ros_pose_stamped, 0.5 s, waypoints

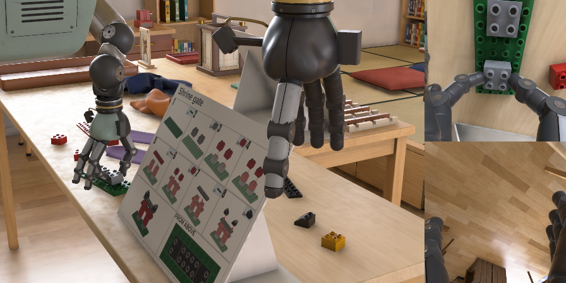R 202 -504 1115, 1 -1 -100, 82 58 1, 126, tips 0 -75 145, 23 74 147, 0 74 147, -23 74 147. L 278 266 817, 0 -1 -100, 99 16 -1, 25, tips 0 24 144, 23 -82 144, 0 -19 145, -23 -77 145. Base. Camera -175 -981 1336, 47 82 -32, 87 -50 -1
right_pose: {position: {x: 0.2018, y: -0.5036, z: 1.1146}, orientation: {x: 0.460, y: 0.888, z: 0.000, w: 0.006}}
right_gripper: {position: 0.1261}
right_thumb: {thumb_x: 0.0000, thumb_y: -0.0753, thumb_z: 0.1451}
right_index: {index_x: 0.0230, index_y: 0.0736, index_z: 0.1467}
right_middle: {middle_x: 0.0000, middle_y: 0.0736, middle_z: 0.1467}
right_ring: {ring_x: -0.0230, ring_y: 0.0736, ring_z: 0.1467}
left_pose: {position: {x: 0.2781, y: 0.2656, z: 0.8174}, orientation: {x: -0.647, y: -0.762, z: 0.004, w: 0.000}}
left_gripper: {position: 0.0252}
left_thumb: {thumb_x: 0.0000, thumb_y: 0.0238, thumb_z: 0.1441}
left_index: {index_x: 0.0230, index_y: -0.0817, index_z: 0.1438}
left_middle: {middle_x: 0.0000, middle_y: -0.0192, middle_z: 0.1453}
left_ring: {ring_x: -0.0230, ring_y: -0.0773, ring_z: 0.1452}
base: {forward: 0.0000, left: 0.0000, turn_left: 0.000}

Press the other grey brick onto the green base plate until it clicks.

right_pose: {position: {x: 0.2020, y: -0.5037, z: 1.1145}, orientation: {x: 0.460, y: 0.888, z: 0.000, w: 0.006}}
left_pose: {position: {x: 0.2801, y: 0.2652, z: 0.8113}, orientation: {x: -0.642, y: -0.766, z: 0.015, w: 0.012}}
left_gripper: {position: 0.0102}
left_thumb: {thumb_x: 0.0000, thumb_y: 0.0033, thumb_z: 0.1362}
left_index: {index_x: 0.0230, index_y: -0.0813, index_z: 0.1440}
left_middle: {middle_x: 0.0000, middle_y: 0.0088, middle_z: 0.1329}
left_ring: {ring_x: -0.0230, ring_y: -0.0772, ring_z: 0.1452}
